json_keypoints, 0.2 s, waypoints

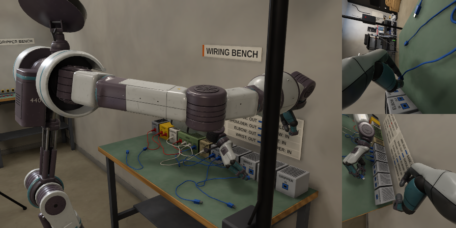R 762 -584 304, 15 -13 -98, 63 77 0, 14, tips 24 34 133, 26 83 136, 9 55 93. L 689 -417 70, 45 -56 -69, 74 67 -7, 3, tips 21 -41 153, 24 -73 155, 9 -56 80. Base. Camera -370 -1276 739, 58 77 -27, 80 -60 -2
{"right": {"points": [743.4, -568.9, 421.4, 750.7, -597.4, 303.8, 772.5, -570.7, 303.7], "thumb": [23.9, 33.8, 133.3], "index": [25.7, 82.8, 135.6], "middle": [8.7, 54.6, 92.6]}, "left": {"points": [634.9, -349.5, 153.4, 697.6, -409.1, 69.5, 680.6, -424.7, 71.0], "thumb": [21.4, -40.8, 152.6], "index": [24.2, -72.8, 155.0], "middle": [8.6, -55.8, 79.6]}, "base": [0.0, 0.0, 0.000]}

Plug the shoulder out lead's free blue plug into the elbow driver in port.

{"right": {"points": [743.9, -569.0, 422.4, 751.5, -597.3, 304.8, 773.1, -571.0, 304.8], "thumb": [23.9, 33.1, 133.3], "index": [25.0, 82.1, 135.5], "middle": [8.7, 54.6, 92.7]}, "left": {"points": [635.9, -357.3, 160.0, 704.1, -412.1, 77.2, 691.8, -427.7, 79.9], "thumb": [23.4, -50.8, 149.6], "index": [26.2, -62.8, 151.0], "middle": [8.6, -56.0, 79.3]}, "base": [0.1, 0.1, 0.000]}
